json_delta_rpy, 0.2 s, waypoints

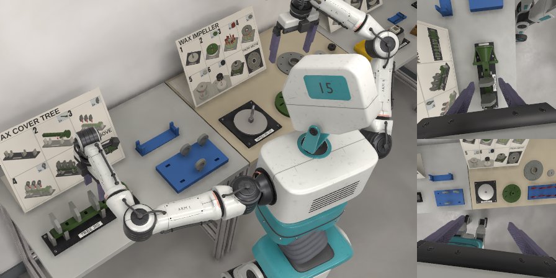R 435 -147 467, 0 0 -100, 0 -100 0, 128. L 383 589 168, 1 0 -100, -96 -27 -1, 70. Base. Camera -619 803 1631, 54 -34 -77, -46 -89 7

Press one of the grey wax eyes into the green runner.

{"right": {"position": {"x": 0.1, "y": -0.2, "z": 0.0}}, "left": {"position": {"x": 10.5, "y": -38.4, "z": 11.0}, "rotation": {"roll": -0.4, "pitch": 0.3, "yaw": 8.5}, "grip": 0.57}, "base": {"forward": -0.3, "left": 0.0, "turn_left": 0.0}}
